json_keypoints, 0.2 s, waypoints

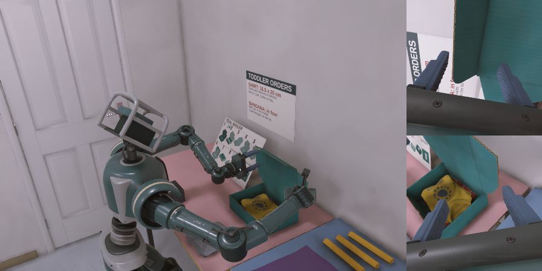R 596 -327 260, 51 71 -48, 81 -58 0, 77. L 591 -42 287, 99 -1 13, 13 10 -99, 70. Base. Camera -196 -1232 1055, 37 84 -41, 90 -43 -8
{"right": {"points": [534.7, -412.3, 317.7, 556.3, -298.6, 259.7, 635.4, -355.0, 260.1]}, "left": {"points": [472.1, -40.2, 271.5, 597.1, -37.2, 242.9, 585.1, -46.6, 331.8]}, "base": [0.0, 0.0, 0.000]}

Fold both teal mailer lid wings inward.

{"right": {"points": [535.8, -409.7, 316.6, 560.7, -296.8, 259.5, 637.0, -353.2, 260.0]}, "left": {"points": [465.6, -27.5, 270.9, 590.7, -26.5, 242.5, 578.2, -43.2, 330.3]}, "base": [-0.1, 0.2, 0.000]}
